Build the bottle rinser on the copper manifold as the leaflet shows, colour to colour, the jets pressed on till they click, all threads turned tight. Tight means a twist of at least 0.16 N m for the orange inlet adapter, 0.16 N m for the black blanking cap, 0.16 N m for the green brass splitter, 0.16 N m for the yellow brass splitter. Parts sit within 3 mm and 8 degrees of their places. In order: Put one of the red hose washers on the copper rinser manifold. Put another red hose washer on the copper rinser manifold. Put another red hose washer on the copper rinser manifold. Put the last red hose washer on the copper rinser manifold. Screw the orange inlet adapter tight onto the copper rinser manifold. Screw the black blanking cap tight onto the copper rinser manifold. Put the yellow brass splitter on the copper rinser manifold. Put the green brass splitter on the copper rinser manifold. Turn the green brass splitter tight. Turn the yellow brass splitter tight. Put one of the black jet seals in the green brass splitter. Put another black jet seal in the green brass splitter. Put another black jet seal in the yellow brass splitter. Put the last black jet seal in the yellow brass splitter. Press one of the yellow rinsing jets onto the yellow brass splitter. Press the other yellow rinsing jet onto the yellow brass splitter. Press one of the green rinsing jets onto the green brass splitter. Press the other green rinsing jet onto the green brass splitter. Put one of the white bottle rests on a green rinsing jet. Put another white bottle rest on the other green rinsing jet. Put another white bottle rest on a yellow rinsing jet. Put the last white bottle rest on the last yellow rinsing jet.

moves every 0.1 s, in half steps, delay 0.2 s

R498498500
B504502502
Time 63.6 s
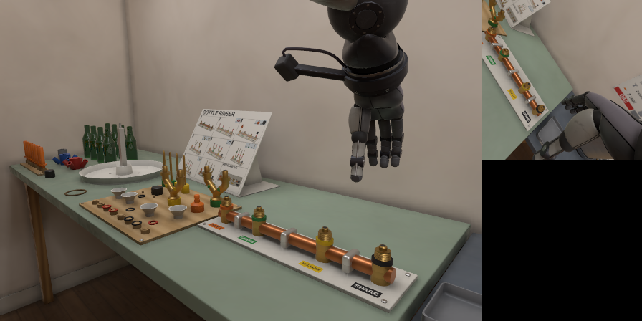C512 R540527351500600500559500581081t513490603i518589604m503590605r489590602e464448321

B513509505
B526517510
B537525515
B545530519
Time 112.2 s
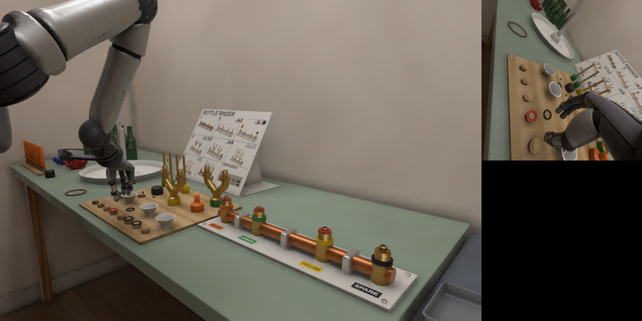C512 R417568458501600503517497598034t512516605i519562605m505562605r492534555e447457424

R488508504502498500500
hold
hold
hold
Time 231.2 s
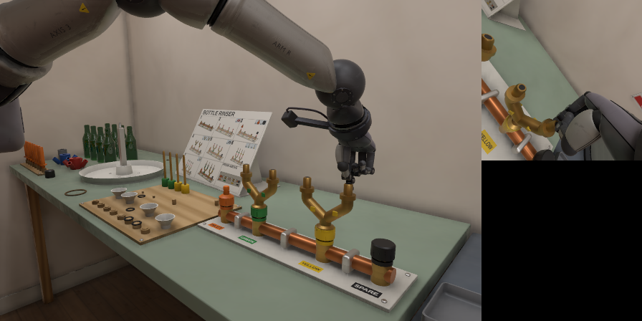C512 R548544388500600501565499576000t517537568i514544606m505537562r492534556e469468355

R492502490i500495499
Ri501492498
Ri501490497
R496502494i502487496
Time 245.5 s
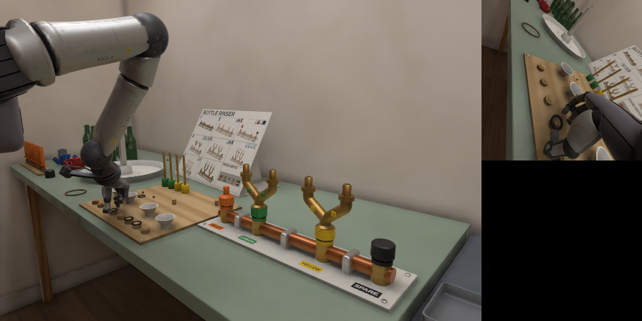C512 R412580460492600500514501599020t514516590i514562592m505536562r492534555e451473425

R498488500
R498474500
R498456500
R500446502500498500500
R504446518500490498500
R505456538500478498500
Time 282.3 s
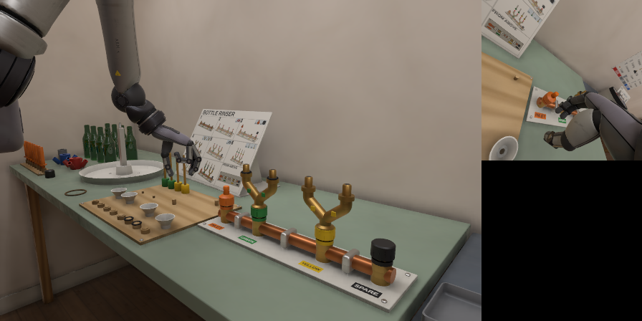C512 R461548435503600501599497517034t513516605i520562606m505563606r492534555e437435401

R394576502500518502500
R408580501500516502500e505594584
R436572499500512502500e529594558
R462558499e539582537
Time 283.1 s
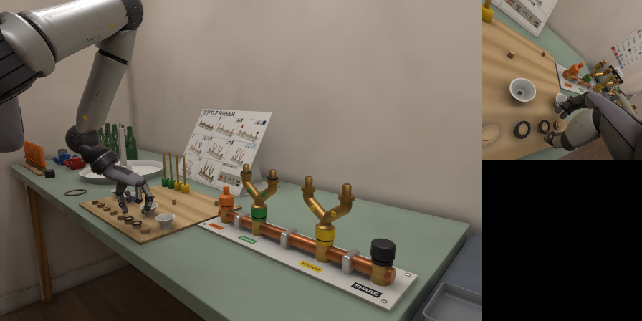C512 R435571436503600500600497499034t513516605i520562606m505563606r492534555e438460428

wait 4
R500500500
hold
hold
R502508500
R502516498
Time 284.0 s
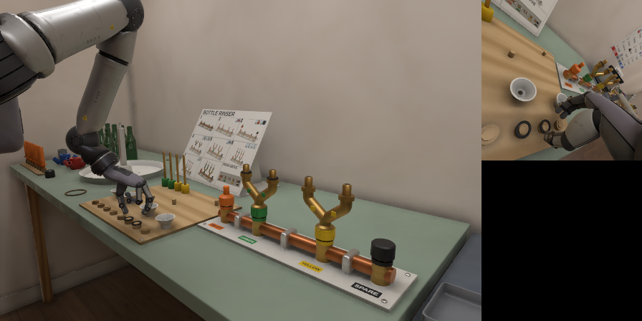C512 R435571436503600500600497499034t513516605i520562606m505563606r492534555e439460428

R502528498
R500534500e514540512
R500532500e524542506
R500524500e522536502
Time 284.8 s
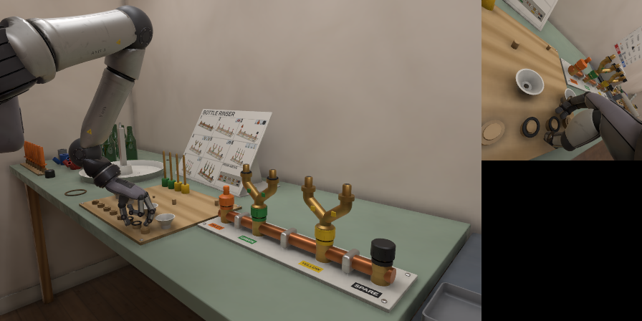C512 R436578436503600500600497499034t513516605i520562606m505563606r492534555e442469430

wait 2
Rt500505500i500494500m500495500
Rt500506500i500493500
Rt500506500i500493500m501494500
Rt500506500i500493500m501494500
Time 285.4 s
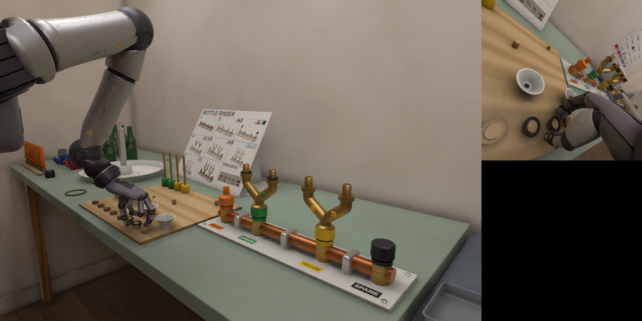C512 R435578436503600500600497499032t513517605i520561606m505562606r492534555e443469430

Rt500501500i500493500m500494500
Ri500497499m500494499
Rt500505499i499497499m500498499
Rt501512497i499496498m500498498r500500498
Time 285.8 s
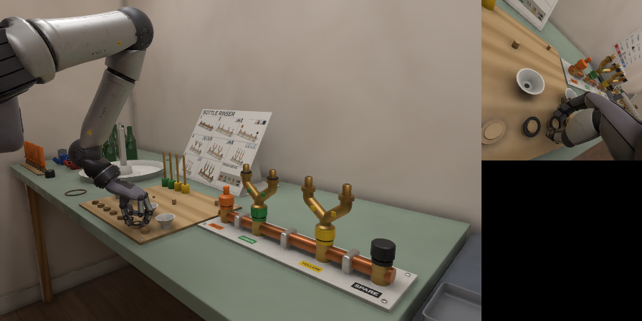C512 R435578436503600500600497499020t513522605i520553606m506555606r492534555e443469430

hold
Rr500500497
Ri499495499m500496499
Rr500500498
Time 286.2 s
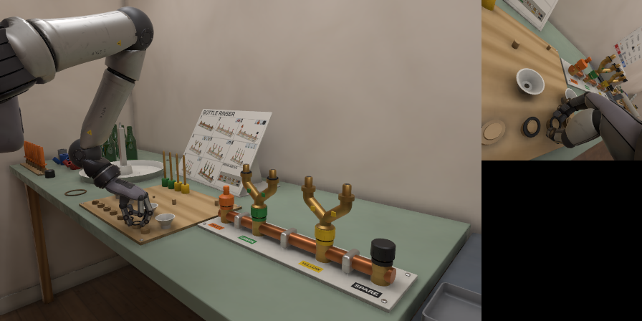C512 R435578436503600500600497499018t513523605i520553606m505554605r492534554e443469430

hold
Rr500500498
R500498500
R500488500
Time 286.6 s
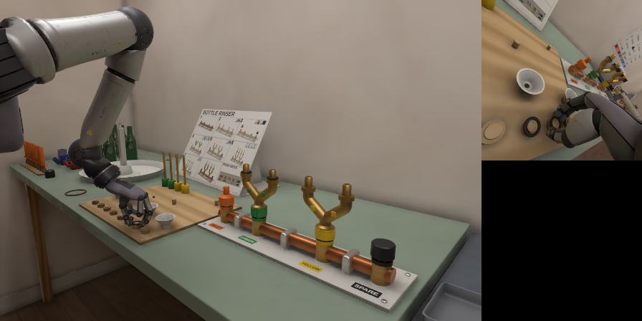C512 R435578436503600500600497499018t513523605i520553606m506554605r492534552e443469430

R498474500r500501498
R498458500
R502446500
R516434498
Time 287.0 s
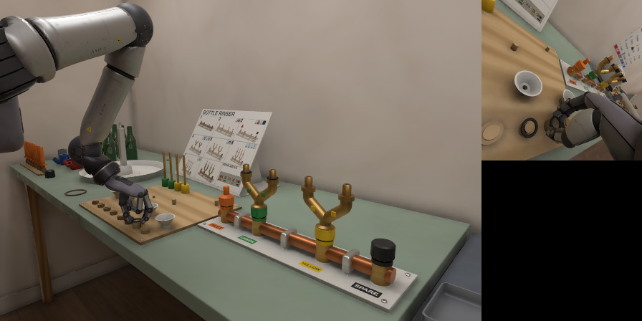C512 R435576436503600500600497499018t513523605i520553606m506554605r492535549e443468429

R534424495
R562422491
R586424485
R604432482
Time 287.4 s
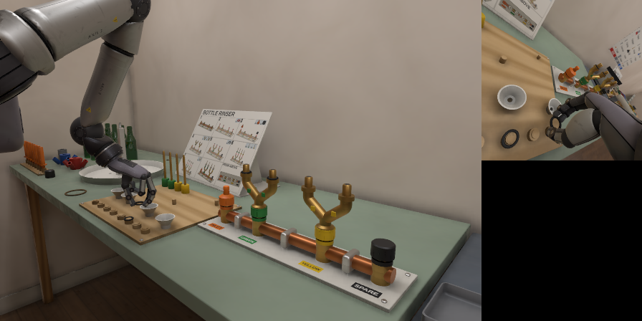C512 R439564435503600500600497499018t513523605i520553606m506554605r492535549e444457422

R612438478
R616444476
R616446474
R616450470
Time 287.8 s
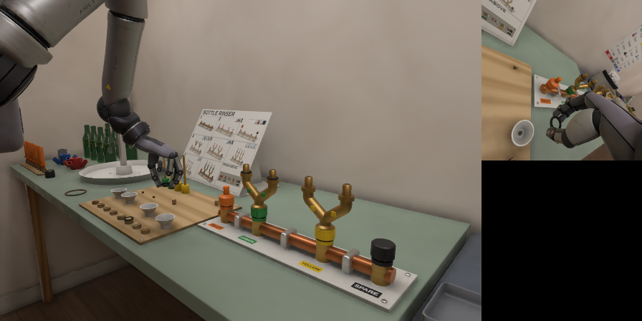C512 R458552432502600500600498499018t513523605i520553606m506554605r492535549e449444403

R617452468
R617456464
R617458462
R617460460e507502438
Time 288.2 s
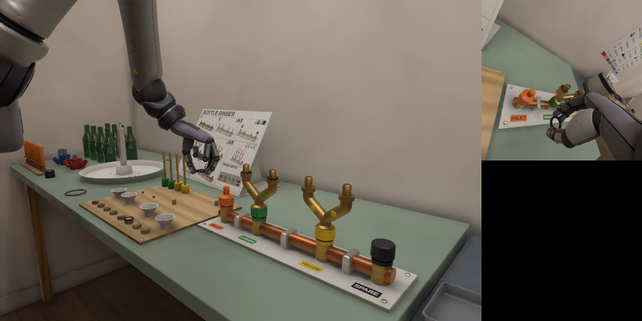C512 R479543426502600500600498499018t513523605i520553606m506554605r492535549e451439385

R617462456
R615464452
R615468450
R613472446
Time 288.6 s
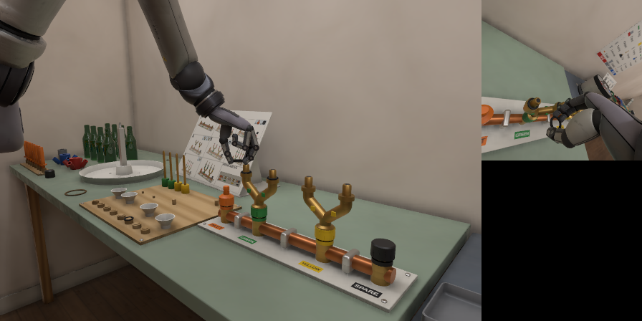C512 R501536418502600500600498499018t513523605i520553606m506554605r492535549e452438373

R611482442
R605500438500502500500
R593518439
R563532455
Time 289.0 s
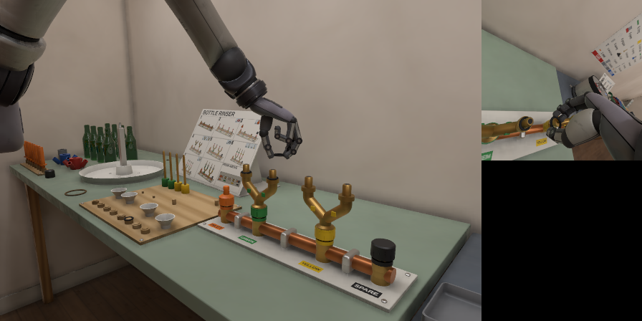C512 R521532408502600500600498499018t513523605i520553606m506554605r492535549e455441367

R532536475
R510526490
hold
hold
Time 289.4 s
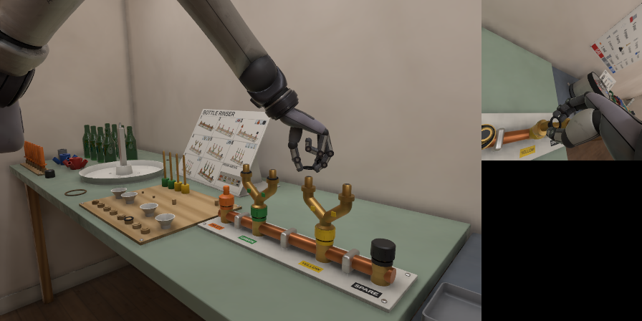C512 R532538401502600500600498498018t513523605i520553606m506554605r492535549e460448364

hold
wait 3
R496496502
hold
hold
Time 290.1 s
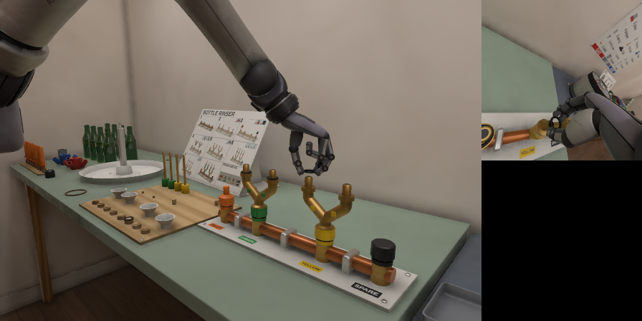C512 R532539401502600500600498498018t513523605i520553606m506554605r492535549e461449364

hold
R498502502502498498500
R496508502506498498500
R496520502
R498528500
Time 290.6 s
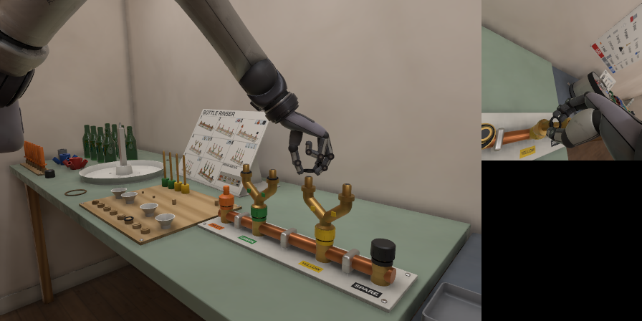C512 R532539401502600500600498499018t513523605i520553606m506554605r492535549e461449364

R498530500
R498524500
hold
R498504502
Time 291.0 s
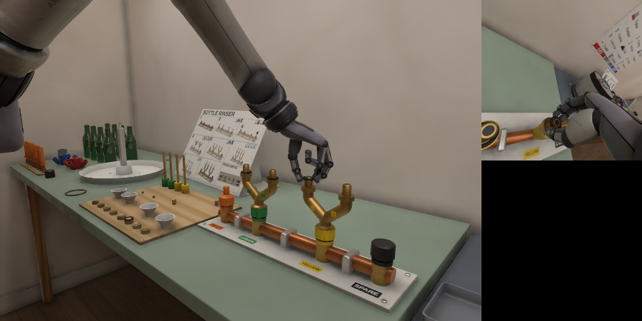C512 R532543401503600503600497499018t513523605i520553606m506554605r492535549e462451364

hold
hold
Rt500506499i499495499m500497499
Rt500502500i500498500m500499500
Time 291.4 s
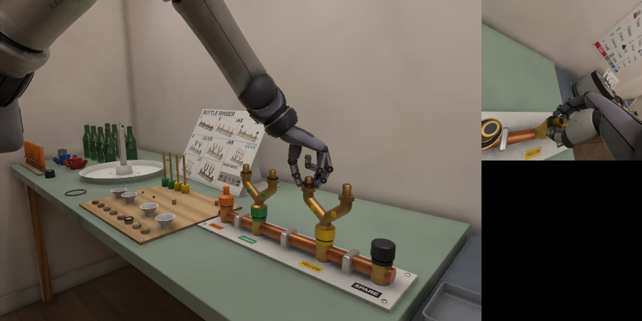C512 R532545401503600503600497499018t513523605i520553606m506554605r492535549e463452365

Rt500499500i500501500m500501500
Rt500498500i500502500m500503500
Rt500497499i500504499m500504500
Rt500496500i500505500m500505500
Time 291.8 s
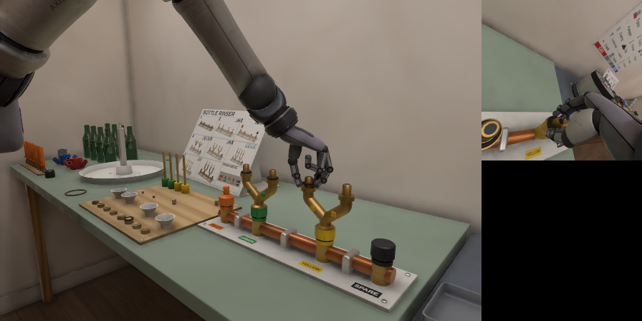C512 R532545401503600503600497499020t513522605i520554606m505554605r492535549e463452365

R498498500t500495500i500508500m500506500r500499503
Rt500497500i500506500m500504500r500499504
Rr500499505
Ri500501499r500500504
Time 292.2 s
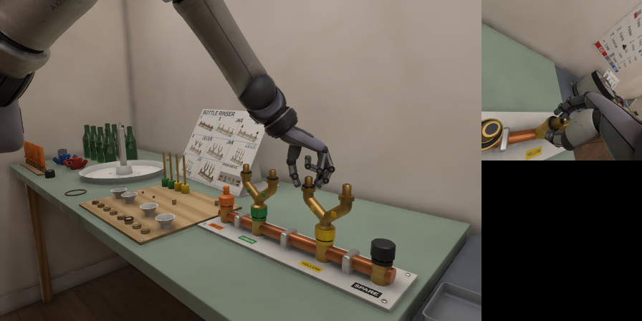C512 R532545401503600503600497499029t512518605i520559606m505560605r492535549e463452365

hold
hold
hold
R498486500
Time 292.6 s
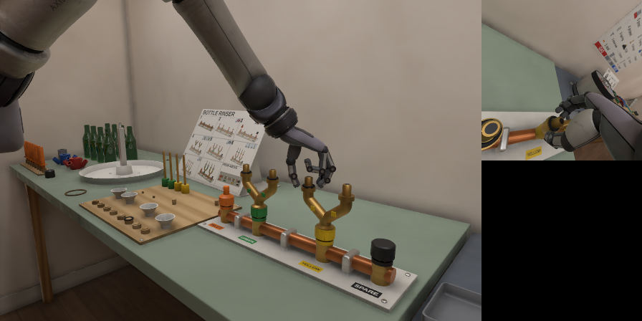C512 R532545401503600503600497499033t512517604i520563605m506562605r492534555e463452365

R498472500
R498454502
R494444504
R476446520
R451458537
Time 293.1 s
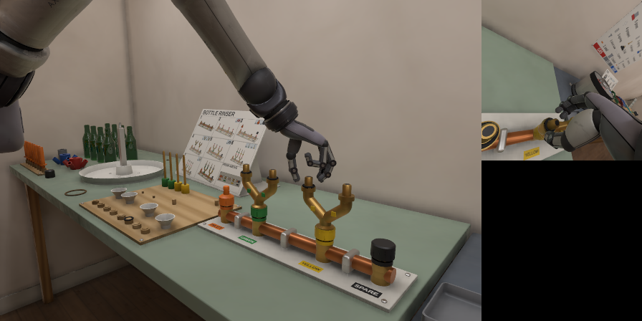C512 R532541401503600503600497499033t512517604i520563605m506562605r492534555e462450364

R423476557500498500500
R405492565e474468524
R393506566498496500500e478474528
R391512564
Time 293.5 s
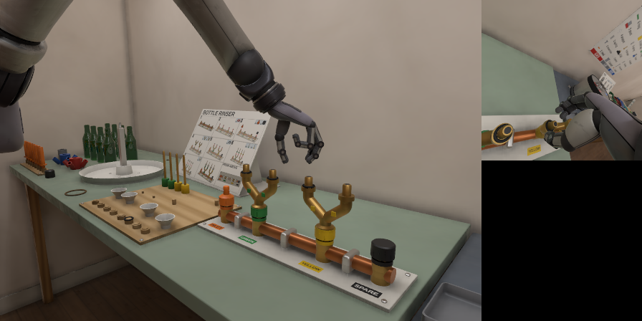C512 R525534406503600503600497499033t512517604i520563605m506562605r492534555e456443365

R389518560500496500500
R387520556500496500500
R385524552500496502500
R385526550498496502500
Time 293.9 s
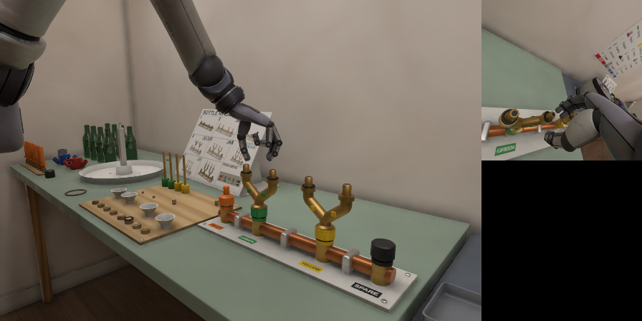C512 R506535418503600502600497501033t512517604i520563605m506562605r492534555e453439371

R385530548498494502500
R385532546498494500500
R385534542500494500500e497510566
R383536538500496500500e495516574
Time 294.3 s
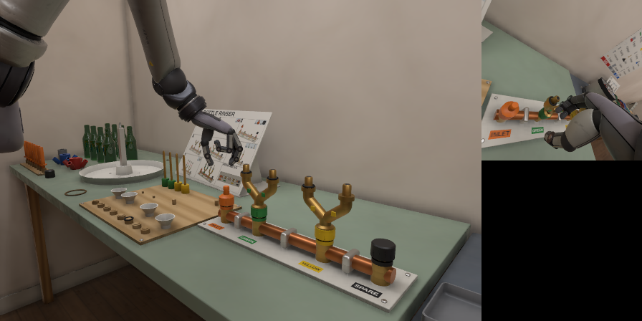C512 R486540427503600502600497504033t512517604i520563605m506562605r492534555e451438380

R383538536500496500500
R383540534498496500500
R385544534498494502500
R385548532
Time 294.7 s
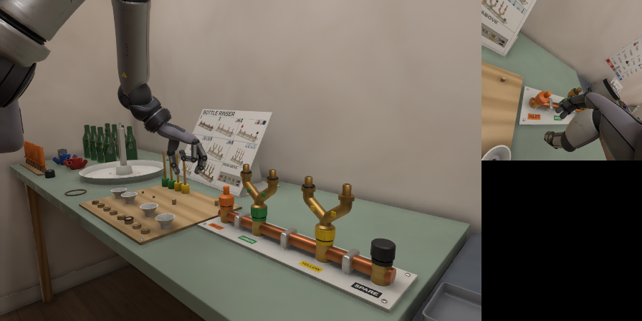C512 R465547434504600502600496507033t512517604i520563605m506562605r492534555e449440394

R388554528500496502500
R392558524500496500500
R402566520
R414568515
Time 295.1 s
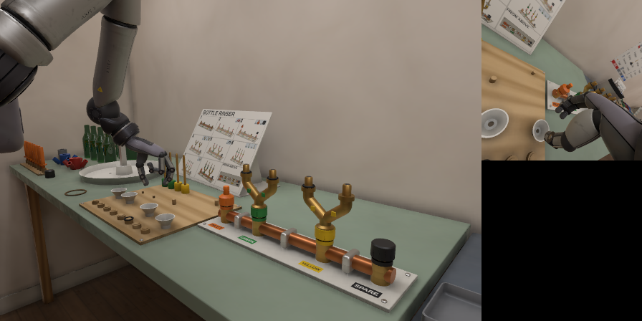C512 R445555440503600501599497510033t512517604i520563605m506562605r492534555e445447412

R440562509500498500500
R464550505e493558540
R484530502e508538518
hold
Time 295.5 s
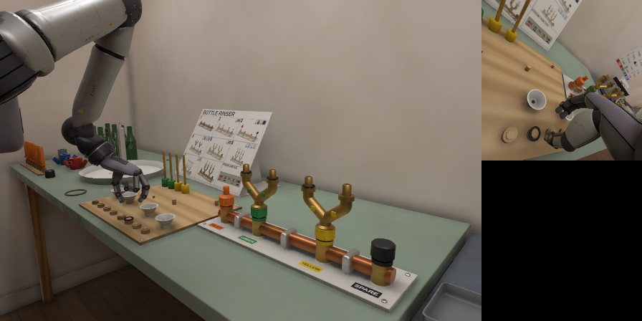C512 R430567443504600500599496511033t512517604i520563605m506562605r492534555e438459428

hold
hold
hold
hold
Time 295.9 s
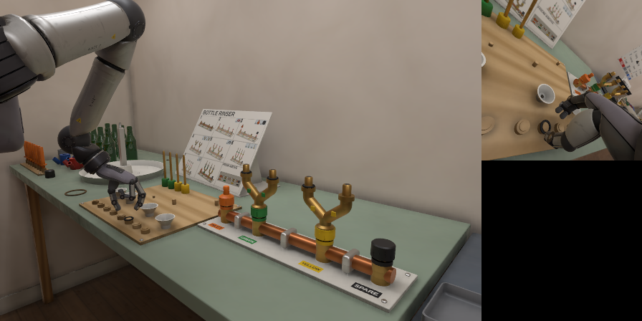C512 R428571443503600501599497512033t512517604i520563605m506562605r492534555e438464430

R500500500
R502500500
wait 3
R500514498
R500526498e510530508
R498534498e518542508
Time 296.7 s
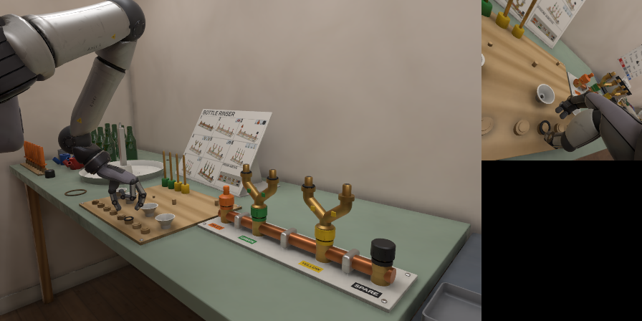C512 R428571443503600501599496512033t512517604i520563605m506562605r492534555e438464430

R498530500e520540504
R498524500e512530504
R500516500
hold
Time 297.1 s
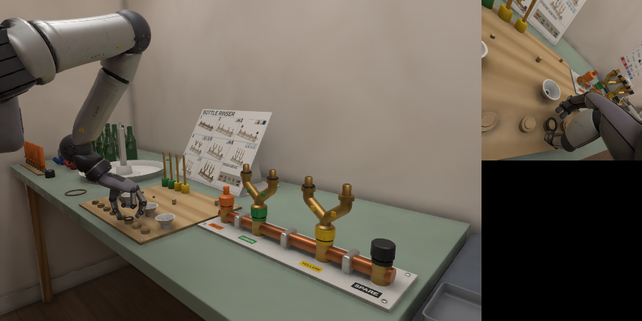C512 R428577443503600501599497512033t512517604i520563605m506562605r492534555e441470431

R500504500
hold
R498500500
hold
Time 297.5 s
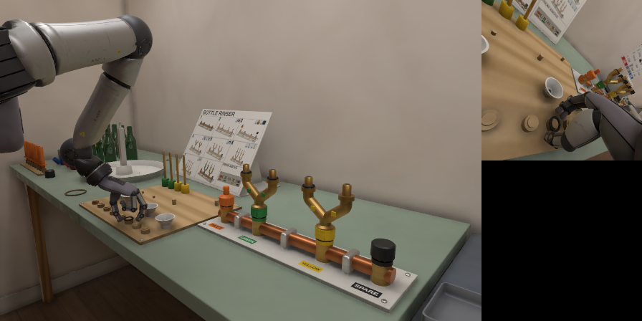C512 R428578443504600501599496512033t512517604i520563605m506562605r492534555e441473432

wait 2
Rt500505500i500496500m500495500
hold
Rt500505500i500496500m500495500
Rt500504500i500496500m500495500
Rt500504500i500496500m500495500
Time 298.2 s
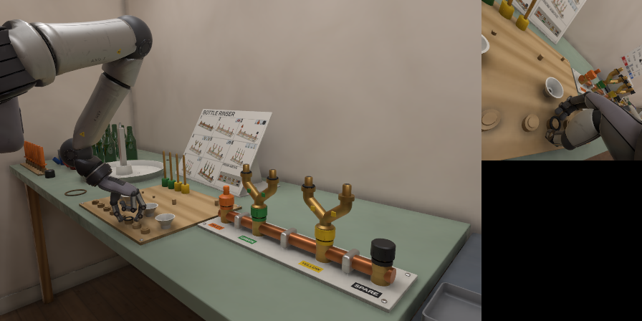C512 R428578443503600501599496512026t512520604i520559605m505558605r492534555e441473432

Rt500504500i500496500m500495500
Rt500499500i500496500m500500499
Ri500496500
Rt500504499i499500500m500497499
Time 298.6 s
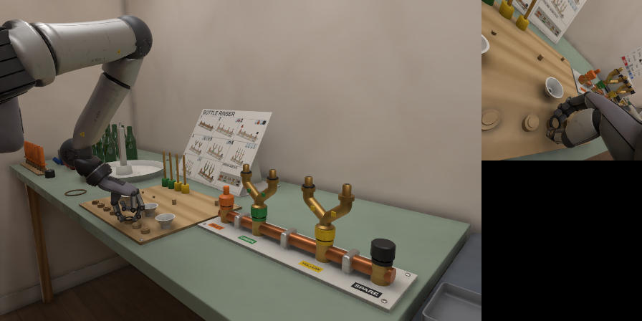C512 R428578443503600501599496512020t513522605i520555605m506554606r492534555e441473432

Rt501510498i499499499m500495499r500500499
Rt501508499i499501500m500496500r500500498
Ri500499500
Rt500506499i500498500r500500498
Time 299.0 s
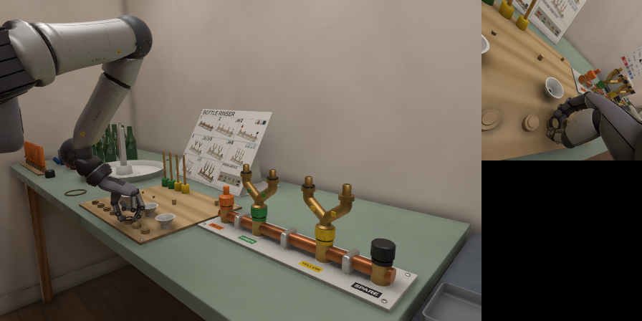C512 R428578443503600501599496512019t513523605i520555605m506554605r492534554e441473432

Ri500497499r500500498
Rm499496498r500500498
Rr500500498
R500494500r500501498
R500482500m500496499
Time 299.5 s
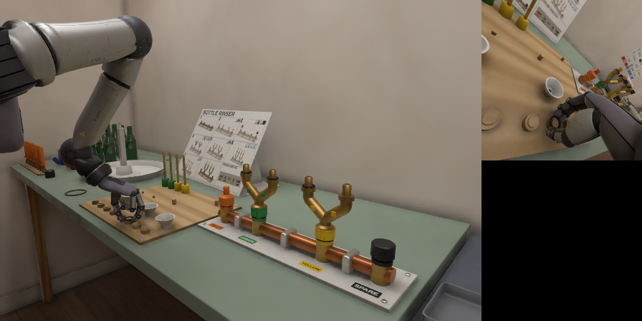C512 R428578443503600501599496512019t513523605i520555605m505554605r492534551e441473432

R500466500
R498452500
R512444496
R536440491
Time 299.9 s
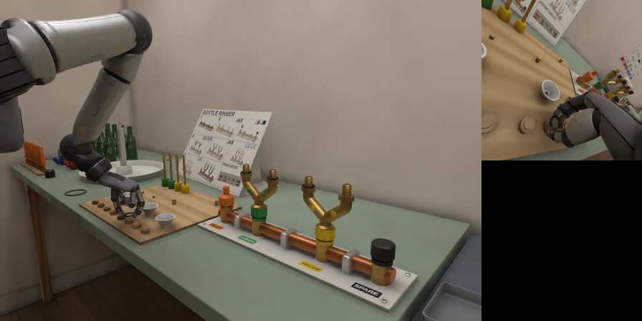C512 R428575443503600501599496511019t513523605i520555605m505554606r492535550e441471431

R566440481
R592440473
R607444468
R613446464t499507498
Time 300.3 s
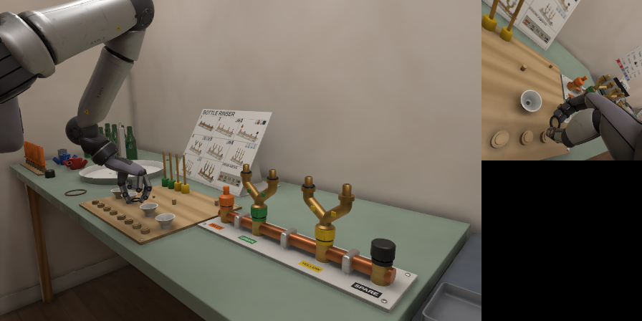C512 R436564441503600501599496512019t513523605i520555605m505554606r492535550e445460423

R613450460t499508498m500495498r500500499
R615450460
R615452458500500500500
R615454456
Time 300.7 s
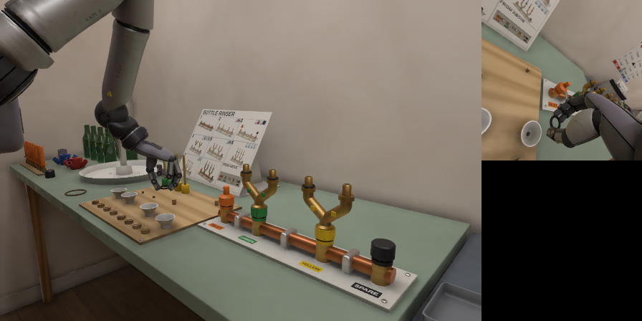C512 R456555435503600501599497512018t512523605i520555605m505554606r492535549e453448403

R613456454
R613456454498500500500e497482406
R615458452e493486418
R615460450
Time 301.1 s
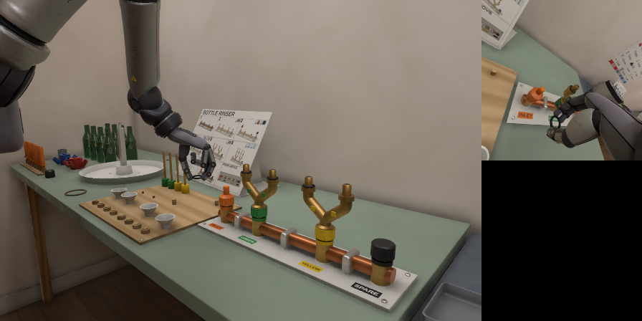C512 R477547426503600501599497512018t512523605i520555605m505554606r492535549e455442383

R613462448
R611462446
R611464444
R613466440e498502480
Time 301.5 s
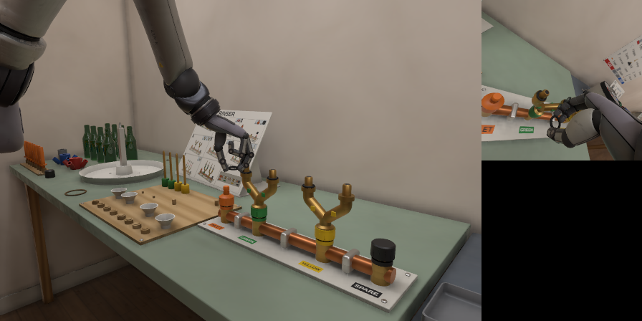C512 R498540417502600500599498512018t512523605i520555605m505554606r492535549e453440370

R613468438500500500500e506508486
R611472436
R609478434
R609484432
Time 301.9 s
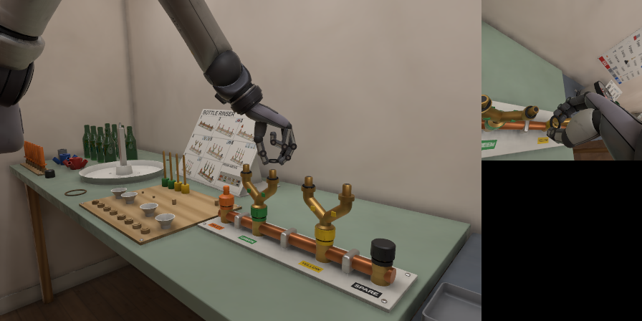C512 R518534406501600500599499512018t512523605i520555605m505554606r492535549e453440366

R603496430
R597512430
R575528439
R547536459
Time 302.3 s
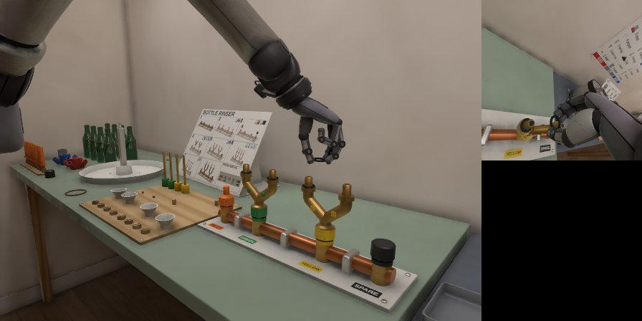C512 R538533394501600501599499512018t512523605i520555605m505554606r492535549e458447359

R520532480
R506518494
hold
hold
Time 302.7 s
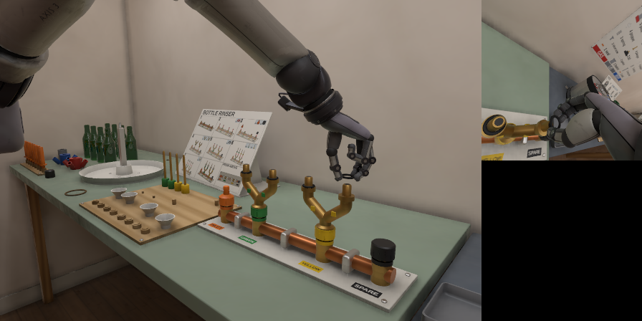C512 R546539387501600500599499512018t512523605i520555605m505554606r492535549e464458353

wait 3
R496498502
hold
hold
Rt501507498m500494497r500501499
hold
